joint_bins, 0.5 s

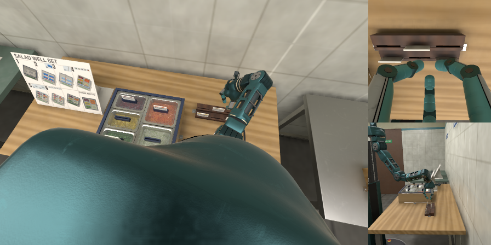R joints 4 32 73 40 -97 105, 563 37 140, -1 1 -100, -19 -98 -1, 23, tips 0 -20 153, 17 10 152, -17 10 153. Torso joints 775. Base. Camera 82 29 846, 35 20 -91, 49 -87 0

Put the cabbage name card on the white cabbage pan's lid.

149 124 105 128 136 94 39 128 128 128 128 128 128 128 128 128 128 128 128 128
